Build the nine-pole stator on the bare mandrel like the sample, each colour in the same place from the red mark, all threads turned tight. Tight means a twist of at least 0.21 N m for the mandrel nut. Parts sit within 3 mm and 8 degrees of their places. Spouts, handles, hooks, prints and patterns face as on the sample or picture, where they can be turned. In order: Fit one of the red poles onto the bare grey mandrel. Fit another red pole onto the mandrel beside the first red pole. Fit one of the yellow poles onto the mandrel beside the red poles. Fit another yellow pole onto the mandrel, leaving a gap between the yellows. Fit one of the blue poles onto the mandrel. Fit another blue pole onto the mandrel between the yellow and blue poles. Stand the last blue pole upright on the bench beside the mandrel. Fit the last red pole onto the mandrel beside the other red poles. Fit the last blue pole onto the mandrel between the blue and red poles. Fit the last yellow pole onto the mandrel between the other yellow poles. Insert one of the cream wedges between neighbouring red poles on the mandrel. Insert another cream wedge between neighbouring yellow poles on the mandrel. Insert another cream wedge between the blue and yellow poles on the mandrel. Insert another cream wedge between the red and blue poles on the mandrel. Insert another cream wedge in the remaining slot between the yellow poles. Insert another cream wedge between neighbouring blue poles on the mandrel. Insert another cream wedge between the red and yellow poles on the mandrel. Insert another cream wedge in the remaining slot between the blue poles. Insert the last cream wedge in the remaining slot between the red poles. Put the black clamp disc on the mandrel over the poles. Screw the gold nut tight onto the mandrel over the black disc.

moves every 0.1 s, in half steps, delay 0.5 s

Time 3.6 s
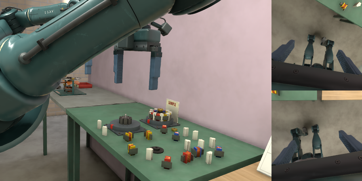C509 R498520382500600499571500430110e513477310 L448520447500600500571500429110e377476470

hold
B503502500
B509506499
B518511498
B528517497
B536522497
B543526496
B548529496
B552532495
B555534495
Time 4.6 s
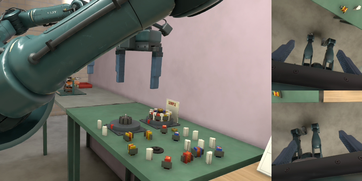C509 R500520387500600500571500430110e513477314 L450519452500600501570501429110e379476474

B556535494
B556534495
B555533495
B551531495
B546528495
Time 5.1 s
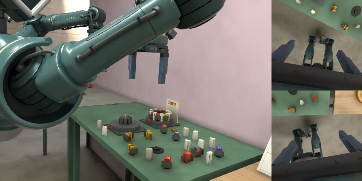C509 R507520415500600500570500429110e519477339 L459520481500600500569501428110e387476502

B539524496
B532520497
B524515498
B515510499
B507504500
